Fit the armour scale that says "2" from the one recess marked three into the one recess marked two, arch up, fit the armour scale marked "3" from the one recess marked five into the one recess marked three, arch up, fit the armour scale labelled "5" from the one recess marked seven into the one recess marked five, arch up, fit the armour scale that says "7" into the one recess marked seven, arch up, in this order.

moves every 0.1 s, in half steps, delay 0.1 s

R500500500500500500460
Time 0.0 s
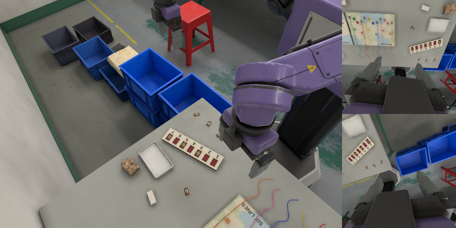C554 R488621415500600500452500588094e543567479 L528621305500600500452500588094e609558328

R502504494500502500460
R504510485500506500460
R509524465500512500473
R515540444500520500500
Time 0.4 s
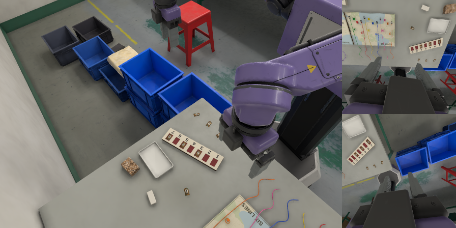C554 R489622414500600500453500588035e543566478 L528621305500600500452500588094e608558328

R521556421500530500500
R525568405500536500500e483492431
R528576394500540500500e480496418
R529580390498542499500e480502412
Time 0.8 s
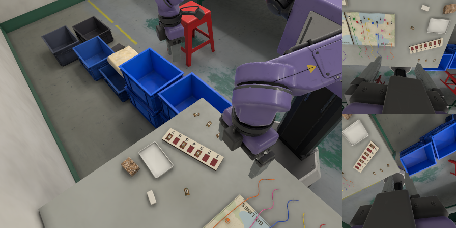C554 R492631401500600501469499595031e541565470 L528621305500600500452500588094e608558328

R530580388498544501500e484504403
R529582390498544501500e487510399
R529582390498542501500e490516396
R529584390498542499500e491524392
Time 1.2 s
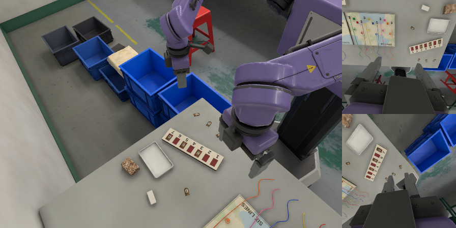C554 R497644383500600501493499600031e538565454 L528621305500600500452500588094e608558328

R529586392498542499500e496530391
R529588392498544501500e498538392
R528590396498544501500
R527594398498544501500
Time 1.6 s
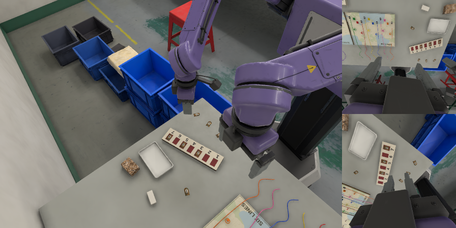C554 R502659365500600501517499598031e537570435 L528621305500600500452500588094e608558328

R526598401498542501500
R525604407498542501500
R522604419498540501500
R517602436498538501500
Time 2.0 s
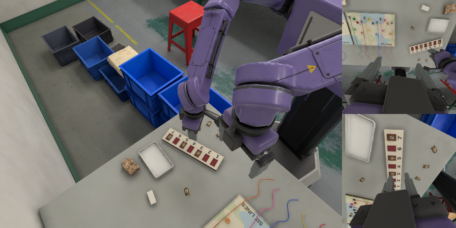C554 R506675349500600500541499591031e539580418 L528621305500600500452500588094e608558328

R512586456498530501500
R507564475498522501500e503548474
R503538488
R501518496499506502500
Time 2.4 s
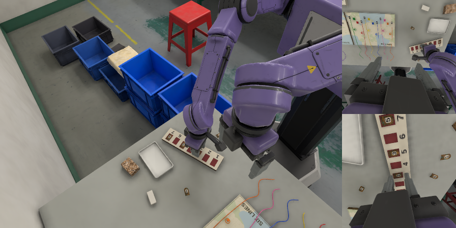C554 R508689342500600500556500583031e541592407 L528621305500600500452500588094e608558328

hold
hold
hold
R498504499
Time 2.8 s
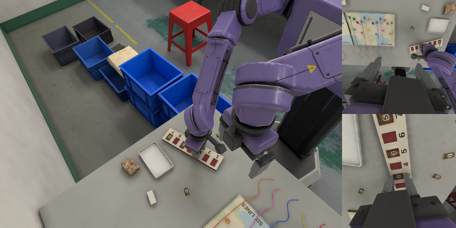C554 R508691342500600500557500582031e541594407 L528621305500600500452500588094e608558328

R496510499498500499500
R496516499
R498516499
R501512502
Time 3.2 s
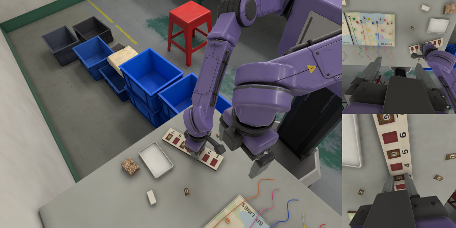C554 R508692341500600499557501582031e540595407 L528621305500600500452500588094e608558328

R503506503
R503506505500500500497
hold
R501506502
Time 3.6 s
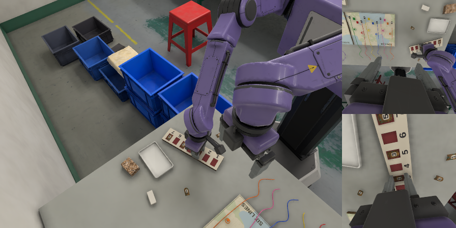C554 R508693342499600499557501582027e540595407 L528621305500600500452500588094e608558328

R501506502500500500497
hold
hold
R502502501
R502498501
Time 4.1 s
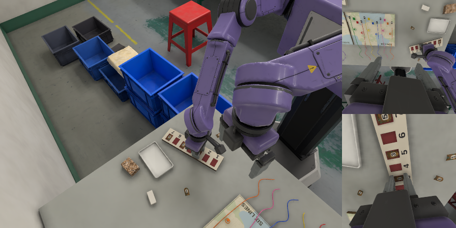C554 R508693342499600499557501582026e540595407 L528621305500600500452500588094e608558328

R500492500
R500486500
R500484500
hold
hold
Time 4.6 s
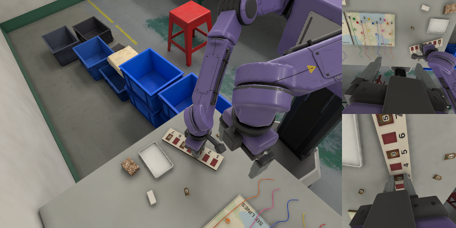C554 R508691342499600499557501582026e541594407 L528621305500600500452500588094e608558328

hold
hold
R505498497
R513496491
R526496480502500499500
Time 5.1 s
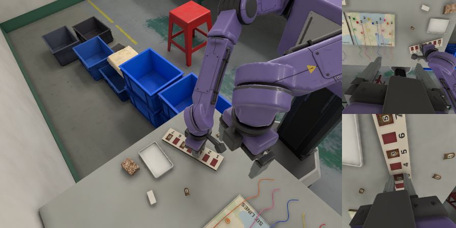C554 R508690342499600499557501582026e541593407 L528621305500600500452500588094e608558328

R534500472
R532504471
R525508478
R513510489
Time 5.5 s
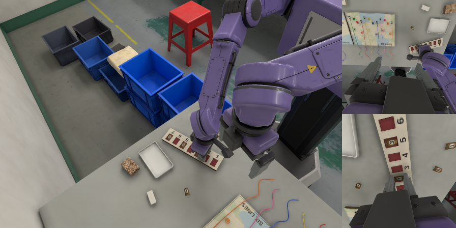C554 R513690337500600500557500582026e543594404 L528621305500600500452500588094e608558328

R507512498
R502510501
hold
R500504500
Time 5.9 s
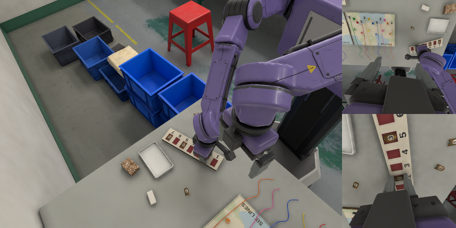C554 R515692337500600500557500582026e544595403 L528621305500600500452500588094e608558328

R500502500500500500505
hold
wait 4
R493490504
R482482512
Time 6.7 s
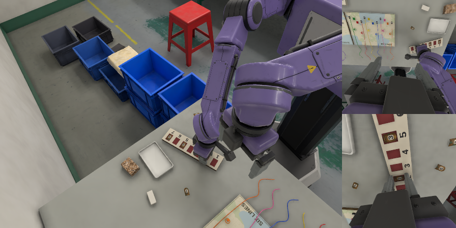C554 R515693337500600500557500582031e544595403 L528621305500600500452500588094e608558328

R457476530
R433478549e466492541
R413488564
R408500567
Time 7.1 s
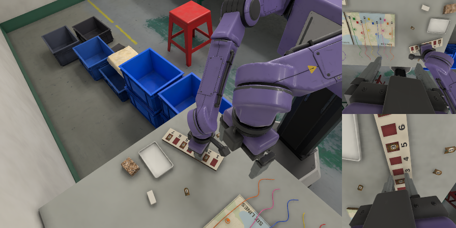C554 R509689340500600500557500582031e542594406 L528621305500600500452500588094e608558328

R424510554
R449514536499500502500
R475512518
R490506508
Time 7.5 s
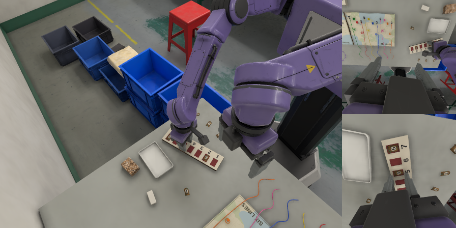C554 R496690350500600500557500582031e536596412 L528621305500600500452500588094e608558328

hold
hold
hold
R500504500
R500508500
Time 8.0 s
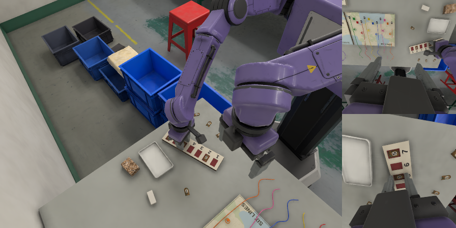C554 R494691351499600500557501582031e535596413 L528621305500600500452500588094e608558328

R499512502
R499514502
R501510502
R503506503
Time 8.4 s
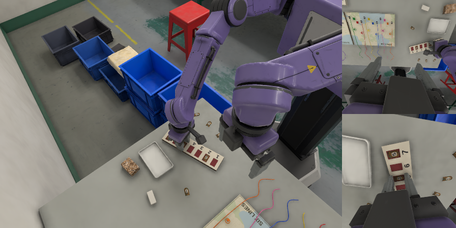C554 R494693351499600500557501582031e535597412 L528621305500600500452500588094e608558328

hold
hold
hold
R501506502501500498497
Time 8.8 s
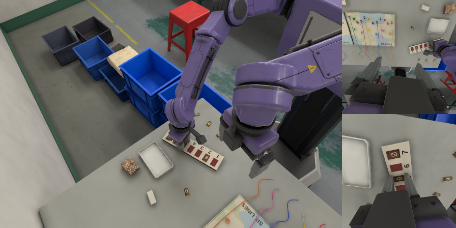C554 R494693351499600500557501582030e535597413 L528621305500600500452500588094e608558328

hold
hold
R502506501500500500497
hold
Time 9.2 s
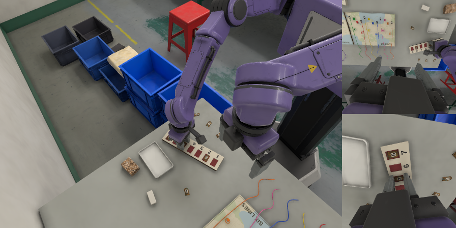C554 R495693351500600500557500582026e535597413 L528621305500600500452500588094e608558328

hold
R502504501
R502500501
R502494501500500500496
R500488500500500500509
R500484500
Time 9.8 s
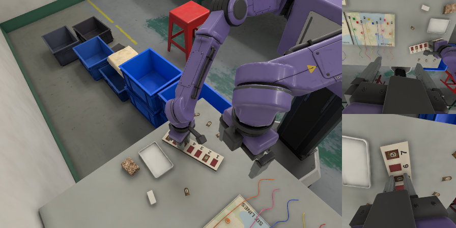C554 R495693351500600500557500582026e535597413 L528621305500600500452500588094e608558328

R500486500
hold
hold
hold
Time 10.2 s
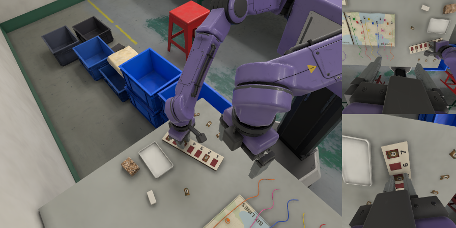C554 R495690351500600500557500582026e535595413 L528621305500600500452500588094e608558328

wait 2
R510498492
R524496481
R550498461
R570500446
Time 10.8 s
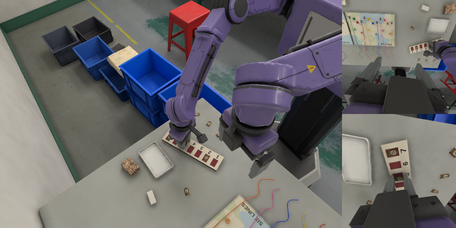C554 R496690350500600500557500582026e536595412 L528621305500600500452500588094e608558328

R568504448
R552508460
R528510479
R513512491501500498500
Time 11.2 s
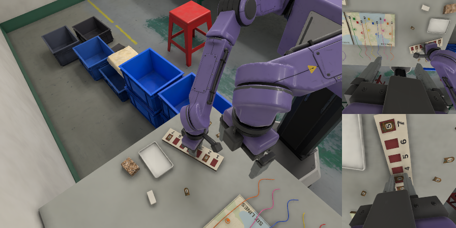C554 R506690342499600500557500582026e541594407 L528621305500600500452500588094e608558328

R502510499
R500508500
R500504500
R500502500500500500510
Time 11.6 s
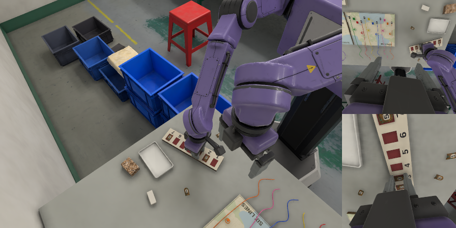C554 R508692341500600500557500582026e541596406 L528621305500600500452500588094e608558328

R500500500500500500505
hold
hold
hold
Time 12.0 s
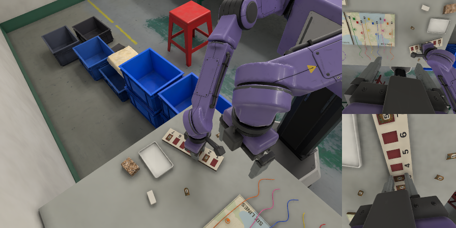C554 R508692341500600500557500582031e541596406 L528621305500600500452500588094e608558328

hold
R495492505
R485484510
R462478527e482490528
R439480544e473496538
R415486562e465504547
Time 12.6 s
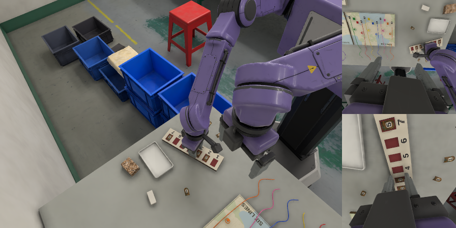C554 R504690343500600500557500582031e540595407 L528621305500600500452500588094e608558328

R401492571e465514547
R400500573499500502500e464520542
R408506565
R433512549
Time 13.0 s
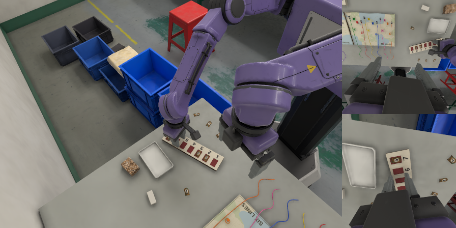C554 R488689354500600500557500582031e534597414 L528621305500600500452500588094e608558328

R456514532500500500500
R479510517
hold
hold
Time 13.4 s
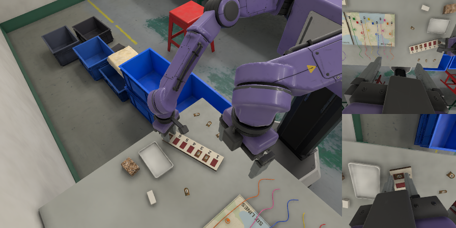C554 R481691360500600500557500582031e531601417 L528621305500600500452500588094e608558328

R500500500
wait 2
R498504499
R498508499
R498512499
R500514500
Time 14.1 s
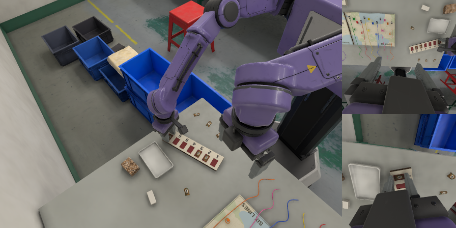C554 R481691360500600500557500582031e531602417 L528621305500600500452500588094e608558328

R502510501
R503506503
R503506503500500500497
hold
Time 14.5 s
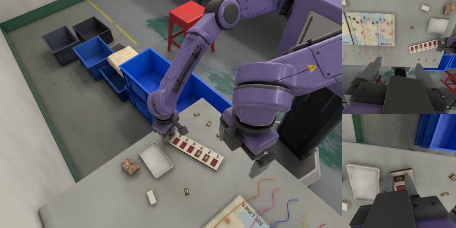C554 R481693360500600500557500582030e531602417 L528621305500600500452500588094e608558328

R501506502500500500497
hold
hold
hold
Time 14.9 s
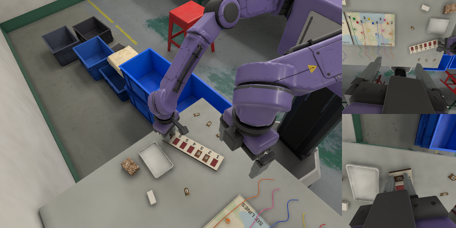C554 R481693360500600500557500582026e531602417 L528621305500600500452500588094e608558328

R502502501
R502496501
R500490500
R500484500
R500484500
hold
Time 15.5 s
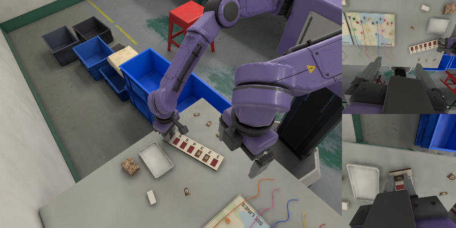C554 R481691360500600500557500582026e531601418 L528621305500600500452500588094e608558328

hold
hold
hold
R510498492
R525496482
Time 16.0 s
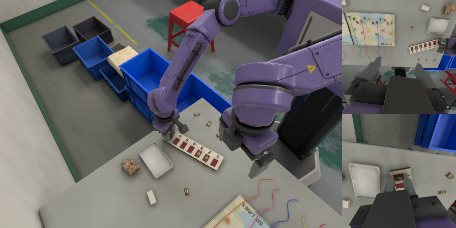C554 R481690360500600500557500582026e531600418 L528621305500600500452500588094e608558328

R551496462
R570500446
R568504448
R552508460
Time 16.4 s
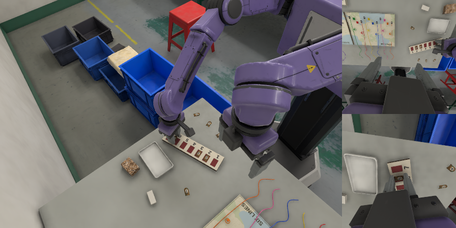C554 R488690355500600500557500582026e533597415 L528621305500600500452500588094e608558328

R528510481
R512512493
R502510499
R500508500
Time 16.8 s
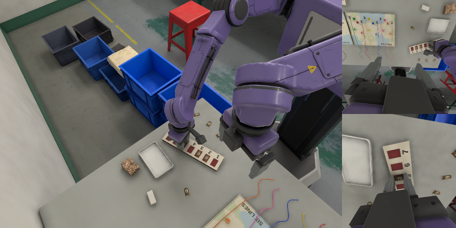C554 R494691350500600500557500582026e536597412 L528621305500600500452500588094e608558328

hold
R500502500500500500505
hold
hold
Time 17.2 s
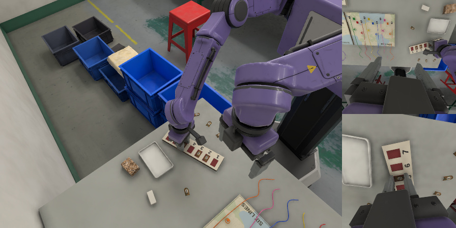C554 R494692350500600500557500582031e536598412 L528621305500600500452500588094e608558328

hold
R499488502 L496508501499502502460
R499476510500500500540 L487522501497502505460
R492456531500500500540e491460533 L473546501496506509460
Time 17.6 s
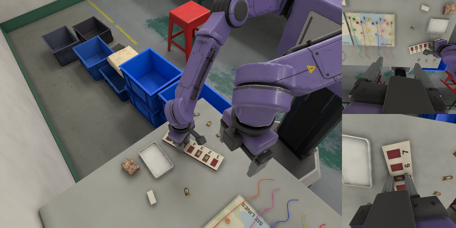C554 R494692350500600500557500582045e536597412 L528622305500600500452500588070e608558328

R488444555500500500533 L458566501492508514475
R478434583 L446588502491512518500
R472434604 L435602503489514524500
R470438620 L431612502489514526500
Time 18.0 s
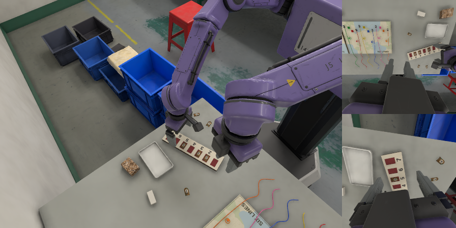C554 R492683360499600500557501582094e534589419 L521633305492600496456500590031e606561329

R469444626e490440599 L429614502488514528500
R468450630e494448602 L431616502489514526500
R468456630e496460600 L433616503488516528500
R470462622e500468593 L435618503490516528500
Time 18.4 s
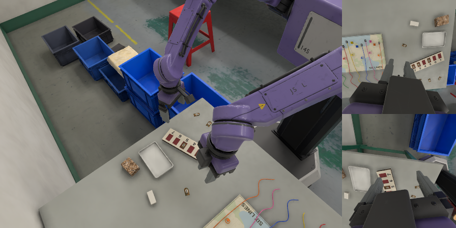C554 R486673380499600499557501582094e533577435 L509652305477597491464500593031e599567329

R473468609 L437618504490516528500
R480476584 L441620503492514529500
R487484559502500499500 L446620502492514529500
R492492531 L456614503493514527500
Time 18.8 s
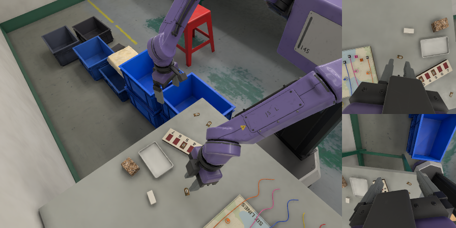C554 R482668397499600499557501582094e533572449 L499672306462592489472500596031e592578328

L464602503494512523500
L477578502495510519500
L487554501496506514500
L496528501
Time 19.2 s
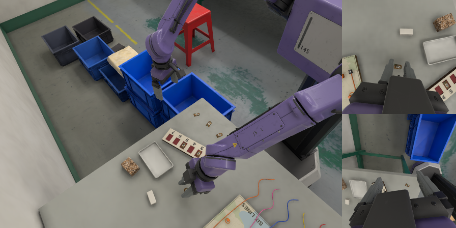C554 R481667400500600500557500582094e533572452 L493688306450586489479500598031e587590327

hold
hold
hold
L502506501
L504512501500502500500
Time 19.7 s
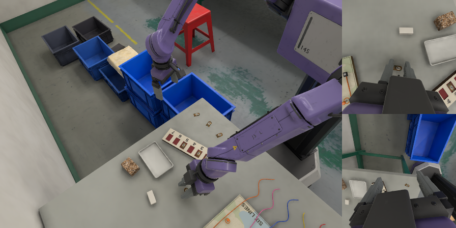C554 R481667400500600500557500582094e533572451 L493690306448585489479500598031e586592326

L504516501
L502516501
hold
hold
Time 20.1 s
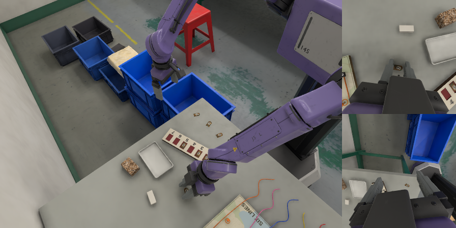C554 R481667400500600500557500582094e533572451 L493693307448585489480500598031e586593326

hold
L502500501500500500497
L502500501500500500496
hold
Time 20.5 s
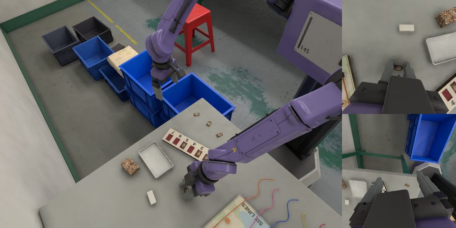C554 R481667400500600500557500582094e533572451 L493693307448585489480500598028e586593326

L500500500500500500497
hold
hold
L500500500500500500496
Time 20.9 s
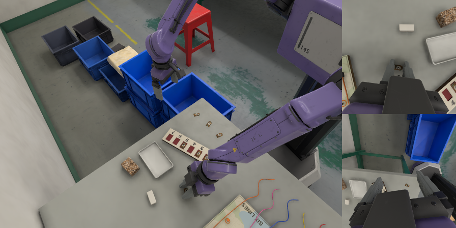C554 R481667400500600500557500582094e533572451 L494693307448585489480500598026e586593326

L500494500500500500509
L500488500
L500480500
L500476500
